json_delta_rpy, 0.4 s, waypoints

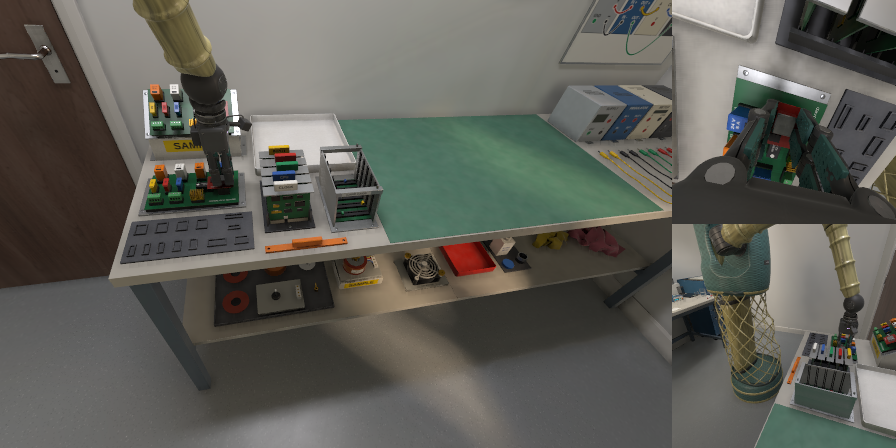R 791 -232 64, -1 0 -100, -99 -13 1, 28. Base. Camera 112 -412 580, 69 -13 -71, -9 -99 9

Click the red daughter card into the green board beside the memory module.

{"arm": {"position": {"x": -0.4, "y": 0.1, "z": 2.2}, "rotation": {"roll": -0.1, "pitch": 0.1, "yaw": -0.3}, "grip": 0.34}, "base": {"forward": 0.7, "left": 0.0, "turn_left": 0.0}}
